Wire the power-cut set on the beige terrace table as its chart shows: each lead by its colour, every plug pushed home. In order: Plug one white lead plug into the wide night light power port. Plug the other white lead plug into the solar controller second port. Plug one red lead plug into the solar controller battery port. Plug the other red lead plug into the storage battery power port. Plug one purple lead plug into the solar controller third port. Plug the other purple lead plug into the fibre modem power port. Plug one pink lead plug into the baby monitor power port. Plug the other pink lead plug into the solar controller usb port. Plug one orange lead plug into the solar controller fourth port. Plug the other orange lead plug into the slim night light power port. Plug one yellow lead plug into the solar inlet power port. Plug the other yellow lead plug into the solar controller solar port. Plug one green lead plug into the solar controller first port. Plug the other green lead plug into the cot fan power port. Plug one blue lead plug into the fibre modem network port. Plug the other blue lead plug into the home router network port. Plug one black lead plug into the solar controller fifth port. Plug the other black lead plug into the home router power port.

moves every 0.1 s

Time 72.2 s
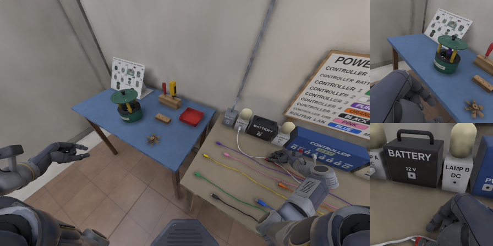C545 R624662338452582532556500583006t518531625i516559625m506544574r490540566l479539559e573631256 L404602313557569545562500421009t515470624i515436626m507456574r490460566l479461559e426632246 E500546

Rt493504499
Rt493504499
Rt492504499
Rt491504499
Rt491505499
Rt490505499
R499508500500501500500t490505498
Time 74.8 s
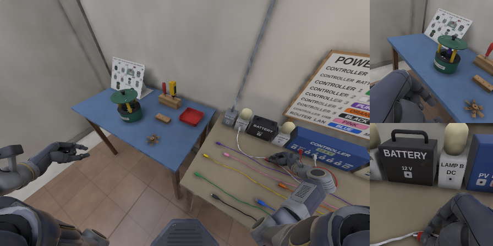C546 R623662336456582537563499578000t519539623i518551624m506544568r490540560l479540554e567633252 L404602312557569544562500421009t515470624i515436626m507456574r490460566l479461559e426632245 E500546

Rm500500497r500501497l500501498
hold
R498505499m500500498l500500498
R499497498t497506498i500496498m500500501r500500501l501499501
R501488496t497497500i499506500m500501504r500500502l501499504
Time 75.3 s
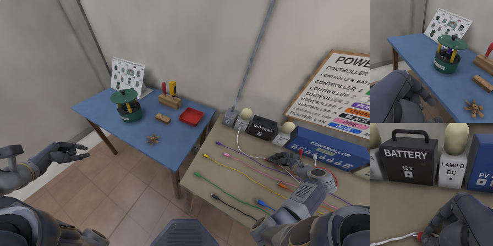C546 R622661335455582536562499578000t517539623i517552624m506544565r490541558l479540553e567632252 L404602312557570544562500421009t515470624i515436626m507456574r490460566l479461559e426632245 E500546

R507479491t497491501i498512501m500500505r500500505l500499504
R511475487t498490502i498512502m500498505l500500506
R512478486m500498505l500500504
R511484488r500500502
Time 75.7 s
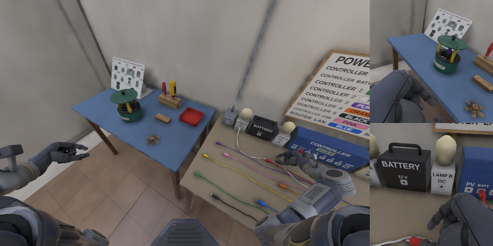C546 R627652330456582536563499578008t515530625i515563625m506542572r490541563l479539559e570632253 L404602312556570544562500421009t515470624i515436626m507456574r490460566l479461559e426632245 E500546

R510489489t500499500r500500502
R508491491m500501501r500500502
R504495495m500501501r500500502
hold
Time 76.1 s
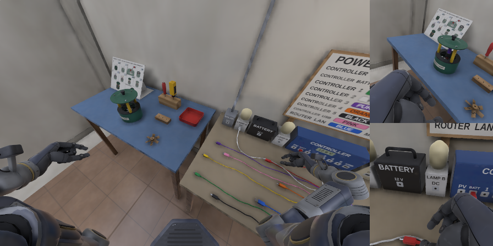C546 R629649327455582536562499578009t515530624i515564625m506543574r490540566l479539559e572631253 L404602312556570544562500421009t515470624i515436626m507456574r490460566l479461559e426632245 E500546

hold
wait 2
R495506504499497500500t500502500i500498500
R489513509499495500500t501507498i501493498m500500499r500500499l500500499
R486518512500494501500t500502500i500498500m499500500r499500500l500500501
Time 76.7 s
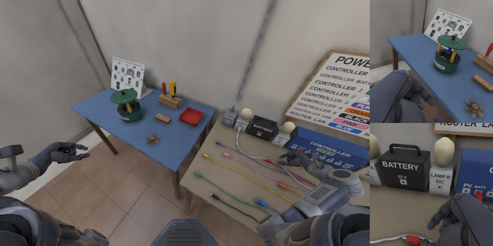C546 R627651329454582534559500580006t515532624i515562625m507543574r490540566l479539559e572631254 L404602312556570544562500421009t515470624i515436626m507456574r490460566l479461559e426632245 E500546

R486520512500493501500t500506498i501494498m500500499r500500499l500500499
R490518509t500499501i500500501m500500501r500500501l500500501
R494516504t500502500i500498500l501500500
R497513501t501506498i501494498m500500498r500500498l500500498
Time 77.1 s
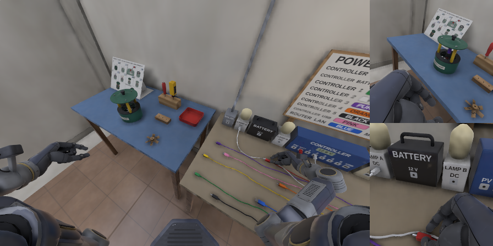C546 R623659333451582531554501584002t515534624i516559625m506543574r490540566l479539560e571631254 L404602312556570544562500421009t515470624i515436626m507456574r490460566l479461559e426632245 E500546

R498510500t500501500i500499500m500501500r499500500l501500500
R498505497t500498501i500503501r500500501
R496503493m500500502l500500501
R495503491t499500500i500501500
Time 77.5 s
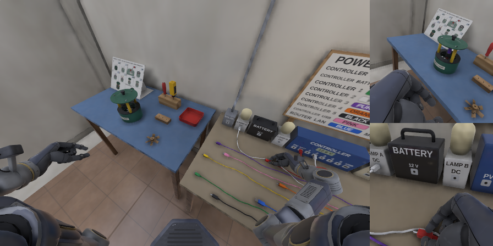C546 R622661332452582531555500584001t515535624i516558625m506544574r490540566l479539559e570632253 L404602312557569544562500421009t515470624i515436626m507456574r490460566l479461559e426632245 E500546

R494504492t500499500i499502501
R496507494
R498509497
Ri499501500
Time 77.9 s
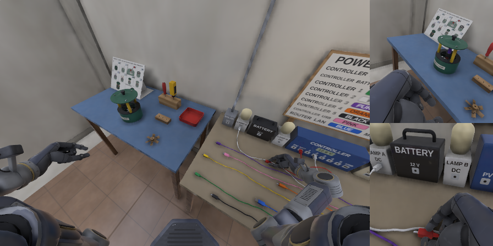C546 R621661331452582532555499584002t515534624i516559625m506544575r490540566l479539559e568632252 L404602312557569544562500421009t515470624i515436626m507456574r490460566l479461559e426632245 E500546

Ri498501500
hold
R498509498i498502501
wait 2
Ri498503501
hold
R499510498498499501500
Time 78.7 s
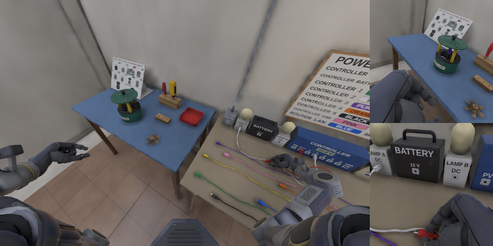C546 R621661331452582533554499584002t515534624i516559625m506544575r490540566l479539559e569632252 L404602312557569544562500421009t515470624i515436626m507456574r490460566l479461559e426632245 E500546

R500510500498497501500i498504501
R501510501498495500500
R501509501498496500500
Ri497508501
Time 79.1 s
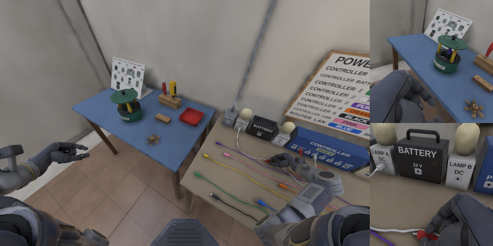C546 R622661332451582530550498587001t515534624i516555624m506544575r490540566l479539559e571632254 L404602312557569545562500421009t515470624i515436626m507456574r490460566l479461559e426632245 E500546

Ri497509502
R499509498498500501500i497510502
Ri497510502
Ri497510502
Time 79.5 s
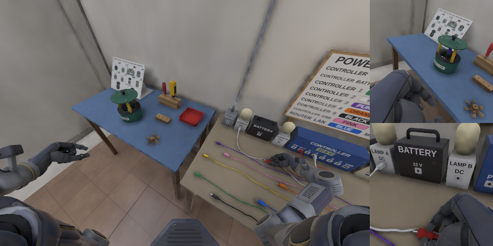C546 R622662332450582530550499587004t515534624i515563626m506544575r490540566l479539559e571631254 L404602312557569544562500421009t515470624i515436626m507456574r490460566l479461559e426632245 E500546

hold
Ri499499500
Ri501493499
Ri501492499
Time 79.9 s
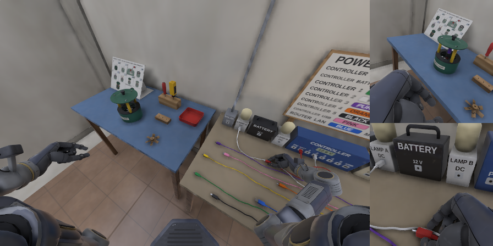C546 R621663332450582529550500587005t515533624i515563626m506544575r490540566l479539559e571632254 L404602312557570544562500421009t515470624i515436626m507456574r490460566l479461559e426632245 E500546

R500501499t500499500i501491499
Ri501493499
Ri501492499
Ri501492499
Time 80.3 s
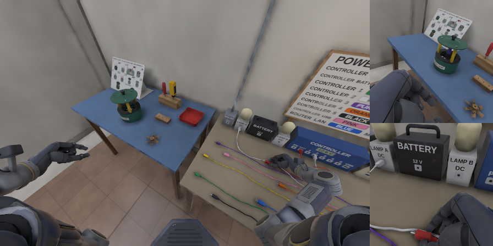C546 R621663331450582529550500587005t515531625i516558626m506544575r490540566l479539559e571632254 L404602312556570544562500421009t515470624i515436626m507456574r490460566l479461559e426632245 E500546

Rt499501500
Ri501491499
Ri501492498
Rt500507498i501492497m500500499r500500499
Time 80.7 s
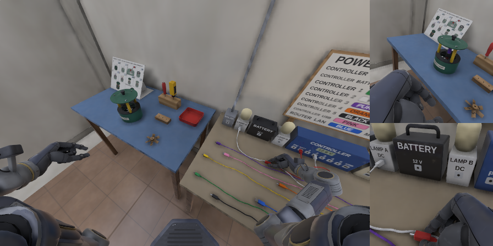C546 R621663331450582529550500587004t515529625i516553626m506544575r490540566l479539559e571631254 L404602312557570544562500421009t515470624i515436626m507456574r490460566l479461559e426632245 E500546

Rt501514496i503486495m500500497r500500497l500500498
Rt501521494i503482493l501500497
Rt501522493i503481492m500500497r500500497
R500494500500501500500t502524493i502481492m500500497r500500497l501501497
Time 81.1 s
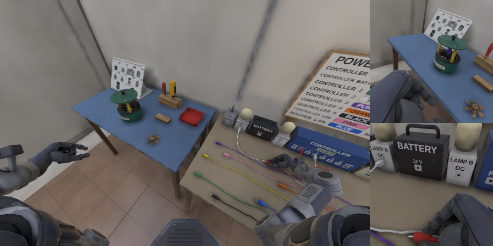C546 R621663331450582528550501587003t514529625i519551626m506544571r490540563l479539557e571631254 L404602312557570544562500421009t515470624i515436626m507456574r490460566l479461559e426632245 E500546

R501486501500502500500t502524493m500500497r500500497
R499481504500507500500t503519495i501485494m500500497r500500497l500500498
R496481507500512500500t503514497i502490497m500500497r500500497l500500498
R493483510500516500500m500500497l500500498
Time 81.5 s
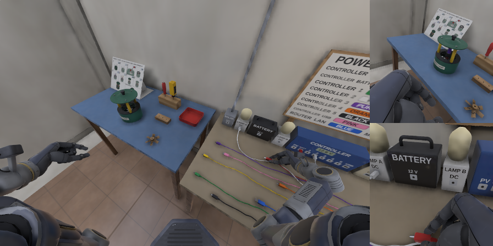C546 R621656334454582534561501579003t513529625i517552626m506544567r490540559l479540554e568632253 L404602312556570544562500421009t515470624i515436626m507456574r490460566l479461559e426632245 E500546

R491486512500518499500m500500497r500501497l500501498
R490489513500519499500m500500497
R490490514500519500500
R490491514500519500500m500501498r499501499l500501499
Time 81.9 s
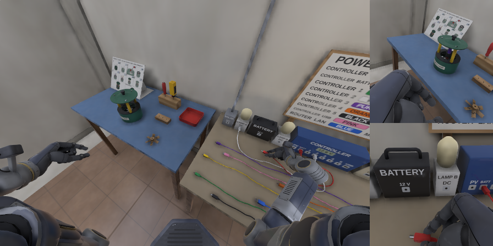C546 R617651341466582546581501559003t513529625i518551626m506544564r490541557l479541552e561634250 L404602312556570544562500421009t515470624i515436626m507456574r490460566l479461559e426632245 E500546

R491493514500519500500
R491495514501519500500
R491495514501519500500r500501500
R491496514500519500500
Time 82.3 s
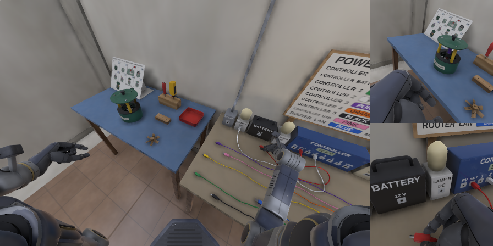C546 R613649347481582554594500534004t513529625i518551626m506545563r490542557l478542551e558634249 L404602312556570544562500421009t515470624i515436626m507456574r490460566l479461559e426632245 E500546

R492496514500519500500
R494497513500519500500
R494498513500519500500
R495499513500519500500e508497516
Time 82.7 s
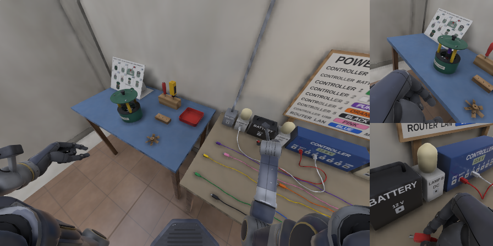C546 R611647353496582557600500506004t513529625i518551626m506545563r490542557l478542551e558634253 L404602312556570544562500421009t515470624i515436626m507456574r490460566l479461559e426632245 E500546

R496500513500519500500
R497500512500519500500
R496500512500519500500
R498502512500519500500
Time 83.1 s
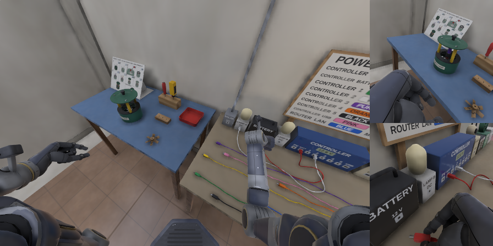C546 R610648359513582555597500477004t513529625i518551626m506545563r490542557l478542551e561631262 L404602312556570544562500421009t515470624i515436626m507456574r490460566l479461559e426632245 E500546

R500503512500519500500
R502504511500519500500
R503505510500519500500
R504506509500516500500
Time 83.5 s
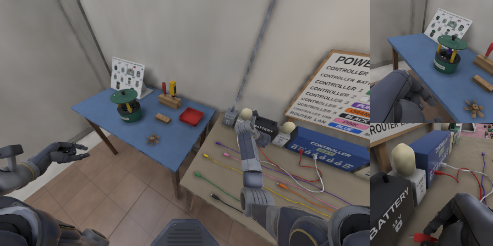C546 R612650364528582550587500451004t513529625i518551626m506545563r490542557l478542551e562626275 L404602312556570544562500421009t515470624i515436626m507456574r490460566l479461559e426632245 E500546

R505507508500513500500
R508509507500509501500
R511511506
R511511503
